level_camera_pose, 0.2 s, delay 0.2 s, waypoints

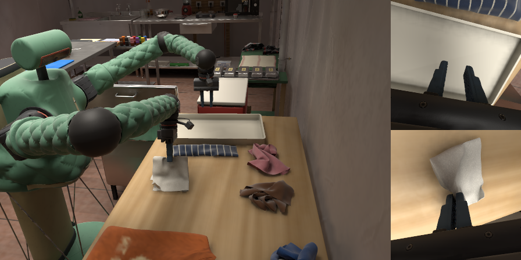R -128 658 1049, -3 94 -33, -7 -33 -94, 4. L 29 564 1357, 0 100 0, -100 0 10, 28. Base. Camera 746, -2 46 89, 100 4 0
R468664512497594467493467406004 L507641589500600500400500510028 B500500500

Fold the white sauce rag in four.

R470675528497592462493462408006 L517641594500600500400500510028
